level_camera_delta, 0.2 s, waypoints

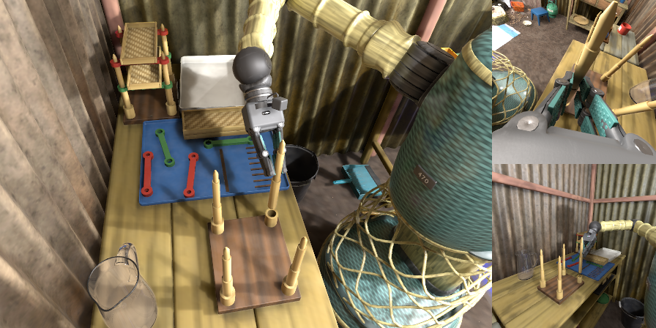R 83 560 503, 23 63 -74, -96 1 -30, 14. Camera 766, 3 74 67, 100 -4 0

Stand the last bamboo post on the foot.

R500505498500500500486
